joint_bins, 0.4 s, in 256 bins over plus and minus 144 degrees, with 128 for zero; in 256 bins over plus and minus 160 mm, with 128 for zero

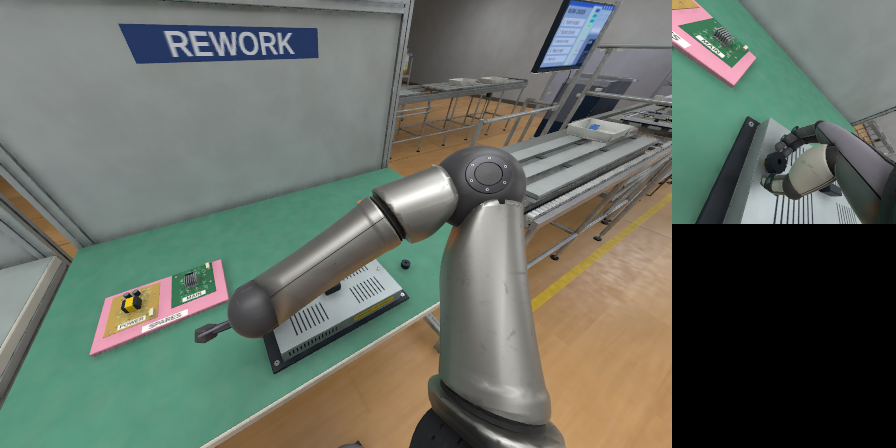R joints 140 30 54 134 -97 -73 118, 403 -47 866, 0 0 -100, 93 -36 0, 33, tips 13 17 104, 20 62 105, 6 62 105, -8 34 55. Torso joints 622. Base. Camera 126 -41 1306, 68 -36 -63, -47 -88 0

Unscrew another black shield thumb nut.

127 125 129 125 132 124 135 42 129 135 128 128 122 128 128 121 128 128 128 128 128 128 128 128
